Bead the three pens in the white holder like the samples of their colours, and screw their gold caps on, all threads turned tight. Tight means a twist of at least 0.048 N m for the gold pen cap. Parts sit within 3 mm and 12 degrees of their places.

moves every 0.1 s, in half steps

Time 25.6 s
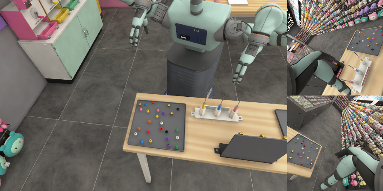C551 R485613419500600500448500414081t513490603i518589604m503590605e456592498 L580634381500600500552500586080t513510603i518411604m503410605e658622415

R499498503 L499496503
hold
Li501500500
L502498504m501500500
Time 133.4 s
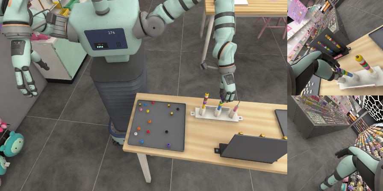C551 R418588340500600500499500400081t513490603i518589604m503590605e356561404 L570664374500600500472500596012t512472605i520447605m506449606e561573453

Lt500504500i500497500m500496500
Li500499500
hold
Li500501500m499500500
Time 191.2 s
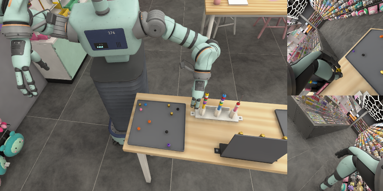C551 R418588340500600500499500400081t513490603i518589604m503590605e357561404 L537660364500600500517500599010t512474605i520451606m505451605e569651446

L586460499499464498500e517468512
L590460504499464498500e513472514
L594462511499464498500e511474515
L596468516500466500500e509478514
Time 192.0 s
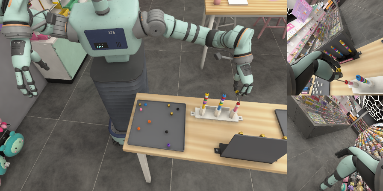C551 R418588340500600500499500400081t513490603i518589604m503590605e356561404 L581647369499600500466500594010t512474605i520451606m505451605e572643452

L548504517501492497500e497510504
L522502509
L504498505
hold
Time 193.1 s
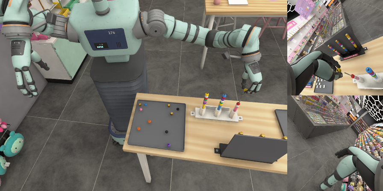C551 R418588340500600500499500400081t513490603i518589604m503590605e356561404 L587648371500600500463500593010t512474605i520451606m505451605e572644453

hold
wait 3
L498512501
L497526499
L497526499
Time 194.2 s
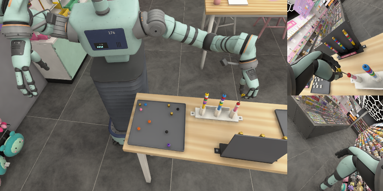C551 R418588340500600500499500400081t513490603i518589604m503590605e356561404 L588655370500600500463500593010t512474605i520451606m505451605e570650454

L497544504
L498546501e480538500
L498538501i500501500e481534498
L497522504t500499500
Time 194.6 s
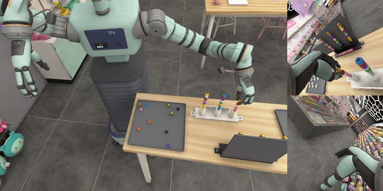C551 R418588340500600500499500400081t513490603i518589604m503590605e356561404 L588666370500600500463500593010t512474605i520451606m505451605e566657455

L497506504t500501500i500499500m500499500
Lt500502500i500499500m500498500
Lt500503500i500498500m500497500
Lt500503500i500497500m500497500
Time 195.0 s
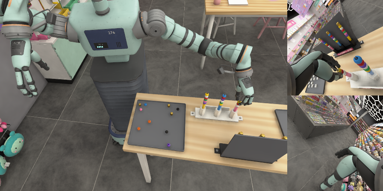C551 R418588340500600500499500400081t513490603i518589604m503590605e356561404 L587667370500600500463500593013t512475605i520450606m505449605e566658455

L498498501i500495500m500496500
Lt500500499
hold
Le517470518
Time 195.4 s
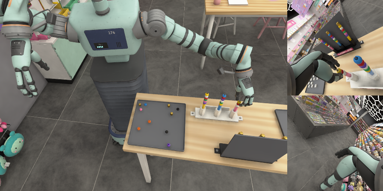C551 R418588340500600500499500400081t513490603i518589604m503590605e356561404 L587667370500600500463500593018t512476604i520445606m505446605e566658455

L499494503e532438536
Le532424536
Li500500499e528422531
L497496504e520434519
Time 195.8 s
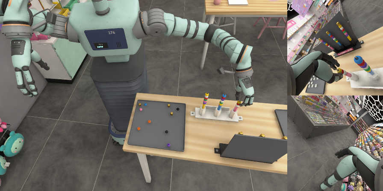C551 R418588341500600500499500400081t513490603i518589604m503590605e356561404 L588667371500600500463500593018t512476604i520446605m505445605e573642463

hold
hold
hold
hold
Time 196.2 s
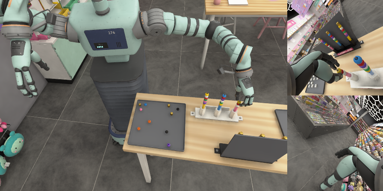C551 R418588340500600500499500400081t513490603i518589604m503590605e356561404 L588667370500600500463500593018t512476604i520445605m505445605e574639464

L498470501
L495442503500502500500
L485426505500506500500
L473422508500514500500
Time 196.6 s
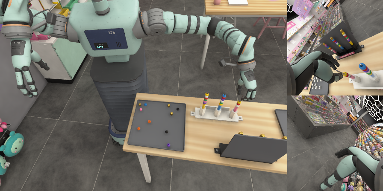C551 R418588340500600500499500400081t513490603i518589604m503590605e356561404 L586655371500600500466500594018t512476604i520445605m505445605e575633464

L453440513500524500500
L436466515500532500500
L434482516500536500500
L436490515500538500500
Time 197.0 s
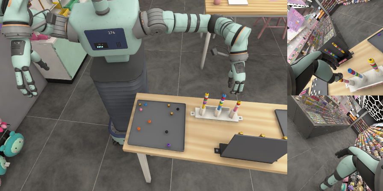C551 R418588340500600500499500400081t513490603i518589604m503590605e356561404 L575649373500600500486500599018t512476604i520445605m505445605e575631465

L441494515500540500500
L442496514501538502500
L444496513501538502500
L446498512500538500500e498514492
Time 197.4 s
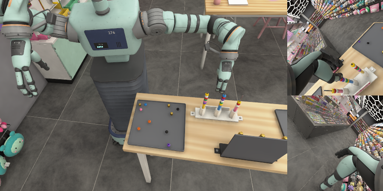C551 R418588340500600500499500400081t513490603i518589604m503590605e357561404 L561648376501600500519500598018t512476604i520445605m505445605e575632466

L448500511500538500500
L451502512501538502500
L451504512501538502500
L451504512500538500500
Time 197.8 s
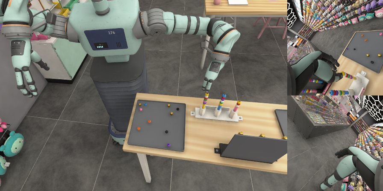C551 R418588340500600500499500400081t513490603i518589604m503590605e357561404 L551649378501600500543500590018t512476604i520445605m505445605e575635464

L452504511500536500500
L455506512501536502500
L457508512501538502500
L456510510498538501500
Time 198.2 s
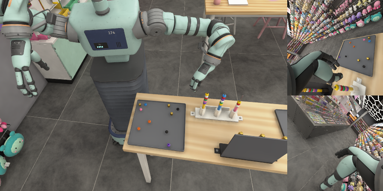C551 R418588340500600500499500400081t513490603i518589604m503590605e357561404 L540652381501600500570500572018t512476604i520445605m505445605e575635461

L456510510500536500500e499512478
L457510512500536500500
L457512512500538500500
L457514512501538502500
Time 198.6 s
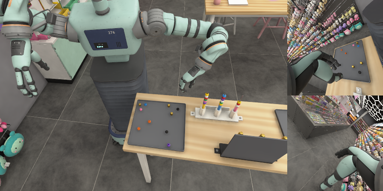C551 R418588340500600500499500400081t513490603i518589604m503590605e357561404 L531655383501600500587500549018t512476604i520445605m505445605e574637457

L459514511501536502500
L459514511500536500500
L459514511500538500500
L459516511500538500500
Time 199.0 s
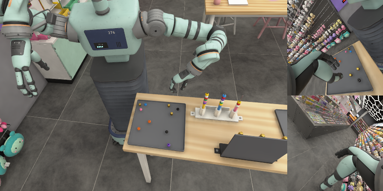C551 R418588340500600500499500400081t513490603i518589604m503590605e357561404 L522659385500600500597500523018t512476604i520445605m505445605e574637451

L459516511500536500500
L459518511500536500500e493514461
L459520511500536500500e489520459
L456520510501538502500
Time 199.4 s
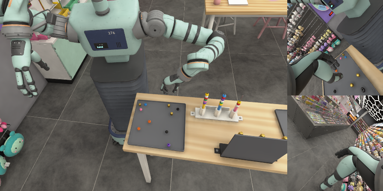C551 R418588340500600500499500400081t513490603i518589604m503590605e357562404 L513664387501600500600499494018t512476604i520445605m505445605e573640443

L456518510498538501500
L457520512498536501500
L457522512500536500500
L457524512500536500500
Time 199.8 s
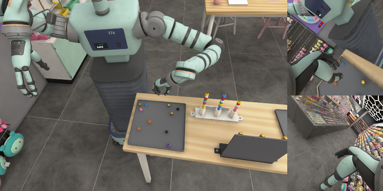C551 R418588340500600500499500400081t513490603i518589604m503590605e357561404 L504670389501600500594499466018t512476604i520445605m505445605e569643434

L454526511500538500500
L452526511500538500500e466534452
L451528512500536500500
L448532511500536500500
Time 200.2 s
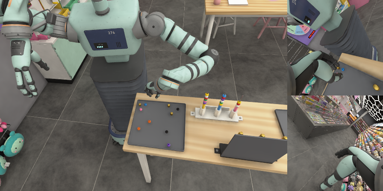C551 R418588340500600500499500400081t513490603i518589604m503590605e357561404 L495676391501600500583499444018t512476604i520445605m505445605e562650424

L446536512500536500500
L449538513500532500500
L460536510498524501500
L475530508499516503500
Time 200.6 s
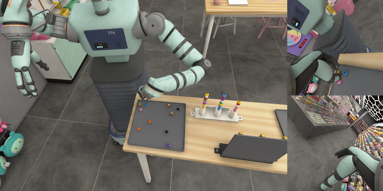C551 R418588340500600500499500400081t513490603i518589604m503590605e357561404 L484685393500600500566500425018t512476604i520445605m505445605e554657416

L487516506
L495502504500502500500
hold
hold
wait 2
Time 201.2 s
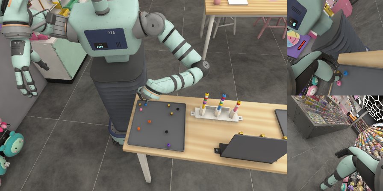C551 R418588340500600500499500400081t513490603i518589604m503590605e357561404 L483687393500600500564500423018t512476604i520445605m505445605e552658415

L500498500
hold
L501498502
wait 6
L497520504e491522509
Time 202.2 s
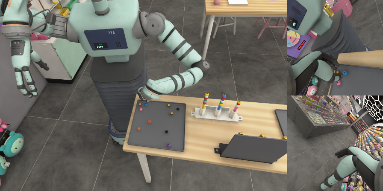C551 R418588340500600500499500400081t513490603i518589604m503590605e357561404 L483687393500600500564500423018t512476604i520445605m505445605e552658415

L497540504e484534518
L499540503
L499530503t500498500i500502500m500502500
L499520503t500496500i500504500m500505500
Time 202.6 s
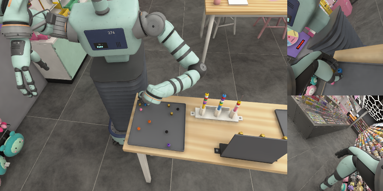C551 R418588340500600500499500400081t513490603i518589604m503590605e356561404 L483696393500600500564500423018t512476604i520446605m505446605e550665419

L499508503
L499502503t500497500i500504500m500505500
Lt500497500i500504500m500505500
Li500504500m500505500
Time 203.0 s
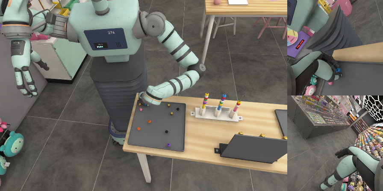C551 R418588340500600500499500400081t513490603i518589604m503590605e357561404 L483697394500600500564500423010t512473604i520450605m505451605e549665420

Lt500501500i500504500m500503500
L500498500t500499500i499500500m500501500
L500494500
L500486500
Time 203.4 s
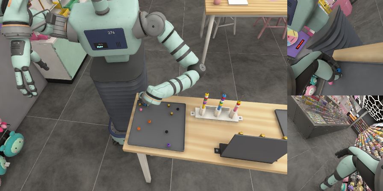C551 R418588340500600500499500400081t513490603i518589604m503590605e357561404 L483696393500600500564500423010t512474605i520451605m505452606e549665420

L505470502500496500500m500500499
L513454500500492500500
L525444497500480500500
L537440494500468500500i501500500e538466520
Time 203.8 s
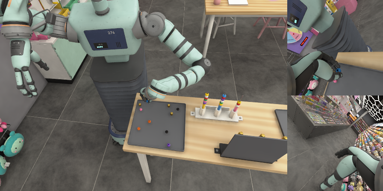C551 R418588340500600500499500400081t513490603i518589604m503590605e357561404 L486688393500600500570500429010t512474605i519451605m505452605e554659419

L543444493500464500500t500498499e541468530
L545450492500462500500e539466535
L545454492500462500500e535466537
L541458494500462500500
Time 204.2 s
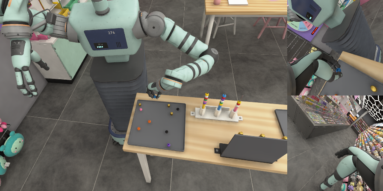C551 R418588340500600500499500400081t513490603i518589604m503590605e357561404 L497676390500600500589500455009t512473604i520450605m505452605e563651427

L539462495500462500500
L541462494500464500500
L539464493502464499500
L537466494502462499500
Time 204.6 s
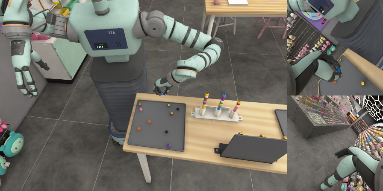C551 R418588340500600500499500400081t513490603i518589604m503590605e357561404 L505669389500600500598500478009t512473604i520450605m505452605e570644436

L539468493500462500500e513484538
L538468495499462498500
L538470495499462498500
L537470494500462500500
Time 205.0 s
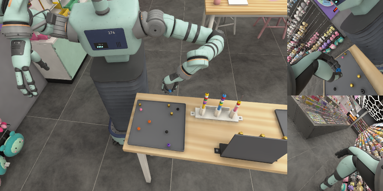C551 R418588340500600500499500400081t513490603i518589604m503590605e357561404 L514663387500600500600500508009t512473604i520450605m505452605e573640445

L537472494500464500500
L537474494500464500500
L537476494500462500500
L539476493499462498500e502498528
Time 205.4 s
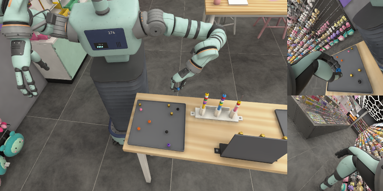C551 R418588340500600500499500400081t513490603i518589604m503590605e357561404 L523657385499600500593501536009t512473604i520450605m505452605e574637453

L539476495499462498500e501498526
L539478495500462500500e500494520
L539480493500462500500e501496522
L539482493499464498500e500496520
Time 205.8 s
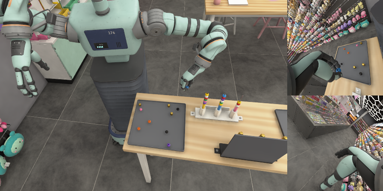C551 R418588340500600500499500400081t513490603i518589604m503590605e357561404 L533653382499600500577501564009t512473604i520450605m505452605e575636459

L541482494499464498500e500494520
L541482494500462500500e501492515
L541484494500462500500e501494515
L543486493499462498500e500490509
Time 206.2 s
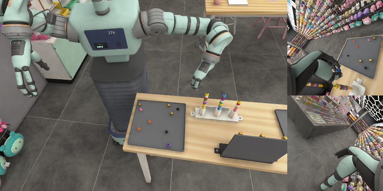C551 R418588340500600500499500400081t513490603i518589604m503590605e357561404 L543650381499600500555501583009t512473604i520450605m505452605e575635463

L545486492501462497500e501492506
L545488492500462500500e501490506
L545488492500462500500e501492506
L548488493499462498500e501492506
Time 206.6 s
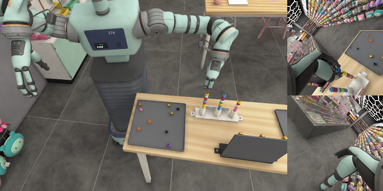C551 R418588340500600500499500400081t513490603i518589604m503590605e357561404 L553648378499600500529500596009t512473604i520450605m505452605e575634465

L549490492499462498500
L549492492499462498500
L551492491499462498500
L555494490500464500500
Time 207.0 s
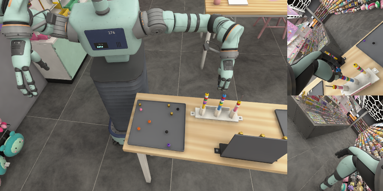C551 R418588340500600500499500400081t513490603i518589604m503590605e357561404 L565647376499600500500500600009t512473604i520450605m505452605e575631466

L557496489500464500500
L559496490499462498500
L564498490499462498500
L566500489499466498500
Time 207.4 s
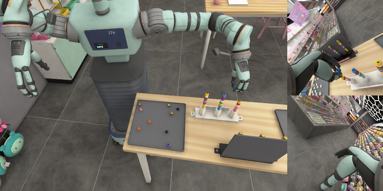C551 R418588340500600500499500400081t513490603i518589604m503590605e357561404 L579647373499600500472500596009t512473604i520450605m505452605e576628465

L557500489499476498500
L542500491499486498500
L523498498
L505496502501498497500
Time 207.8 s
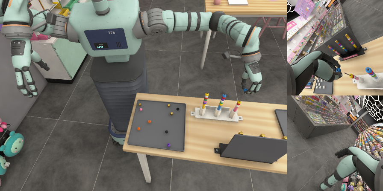C551 R418588340500600500499500400081t513490603i518589604m503590605e356561404 L588648371500600500463500593009t512473604i520450605m505452605e576626463

hold
L496496502500500500500
hold
hold
L499496503
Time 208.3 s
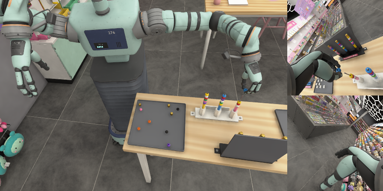C551 R418588340500600500499500400081t513490603i518589604m503590605e356561404 L587648371500600500463500593009t512473604i520450605m505452605e576626463

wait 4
L496496502
hold
hold
L497496504
hold
hold
L498512501
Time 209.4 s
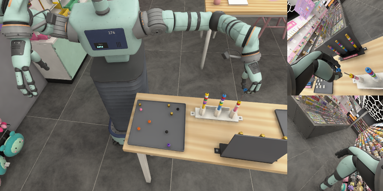C551 R418588340500600500499500400081t513490603i518589604m503590605e356561404 L587648371500600500463500593009t512473604i520450605m505452605e576626463

L498526501e497524499
L498524501e497522499
L499518503
L497514504
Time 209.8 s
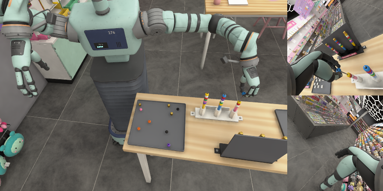C551 R418588340500600500499500400081t513490603i518589604m503590605e356561404 L587653371500600500463500593009t512473604i520450605m505452605e575630463

L497514504
L496522502
L496532502
L499532503
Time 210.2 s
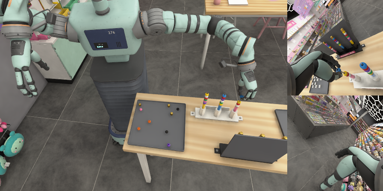C551 R418588340500600500499500400081t513490603i518589604m503590605e356561404 L587659371500600500463500593009t512473604i520450605m505452605e575633464

L499526503t500499500
L499516503t500499500
Lt500501500i500499500m500499500
L496498502t500501500i500498500m500498500
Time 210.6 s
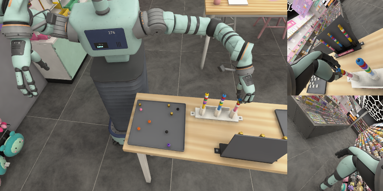C551 R418588340500600500499500400081t513490603i518589604m503590605e356561404 L587664371500600500463500593010t512473604i520450605m505451605e574635465

Lt500502500i500497500m500497500
Lt500503500i500497500m500497500
L499496503t500502500i500496500m500496500
Lt500501500i500498500
